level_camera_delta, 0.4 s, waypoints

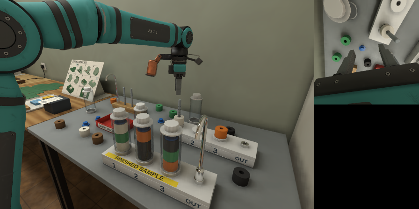R 94 206 693, -1 100 0, -4 0 -100, 58. Camera 396, 0 37 93, 100 1 0

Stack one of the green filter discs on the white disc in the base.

R496630606500471499500
